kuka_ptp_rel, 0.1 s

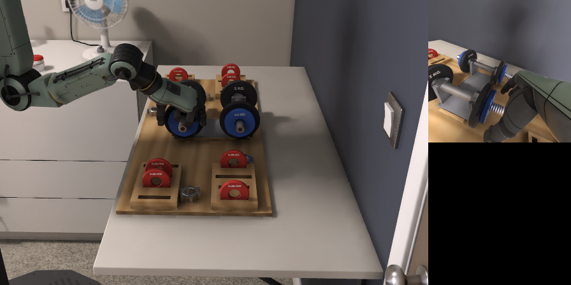R joints 51 -2 119 28 -84 -6, 455 -248 104, 20 30 -93, 84 -54 0, 66, tips 19 -2 149, 19 114 150, 8 53 80, -13 50 71. Torso joints 787. Base. Camera -144 -1385 738, 46 75 -48, 85 -52 1

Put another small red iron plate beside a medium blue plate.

PTP_REL {A1 3.21, A2 1.03, A3 -0.16, A4 1.21, A5 -2.27, A6 -2.18}
GRIP(67.9)
SET_thumb({thumb_x 0.0, thumb_y 1.3, thumb_z 0.0})
SET_middle({middle_x 0.0, middle_y 1.2, middle_z 1.2})
SET_ring({ring_x 0.1, ring_y -1.0, ring_z 4.5})
